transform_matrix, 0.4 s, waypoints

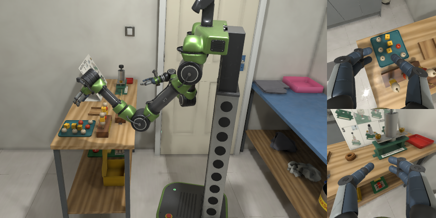R 503 -558 119, 93 -14 -34, -15 -99 0, 32, tips 0 -26 146, 12 24 147, -12 24 147. L 704 143 230, 57 -10 -82, -17 -98 -1, 42, tips 0 30 145, 12 -29 147, -12 -29 147. Base. Camera -12 1542 904, 15 -89 -42, -98 -18 4
right matrix: 0.341 -0.148 0.928 0.503 -0.051 -0.989 -0.139 -0.558 0.939 0.000 -0.344 0.119; gripper: 0.032; thumb: 0.000 -0.026 0.146; index: 0.012 0.024 0.147; middle: -0.012 0.024 0.147
left matrix: 0.806 -0.174 0.566 0.704 -0.146 -0.985 -0.095 0.143 0.574 -0.006 -0.819 0.230; gripper: 0.042; thumb: 0.000 0.030 0.145; index: 0.012 -0.029 0.147; middle: -0.012 -0.029 0.147
base: 0.000 0.000 0.000

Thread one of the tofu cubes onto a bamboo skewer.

right matrix: 0.341 -0.150 0.928 0.503 -0.046 -0.989 -0.143 -0.556 0.939 0.006 -0.344 0.120
left matrix: 0.806 -0.174 0.566 0.704 -0.144 -0.985 -0.098 0.146 0.575 -0.002 -0.818 0.230; thumb: 0.000 0.030 0.146
base: 0.008 -0.041 -0.016
